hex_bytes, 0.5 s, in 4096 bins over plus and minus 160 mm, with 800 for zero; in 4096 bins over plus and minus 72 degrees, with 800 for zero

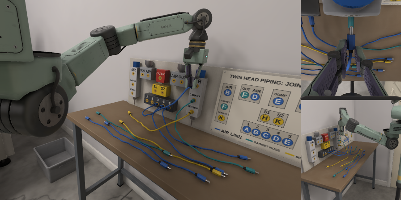R 189 104 616, 5 100 6, 78 0 -62, 13. Base. Camera 353, 2 29 96, 100 -8 0

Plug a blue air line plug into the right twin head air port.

8DC8038138007FF7FDFF3800800800
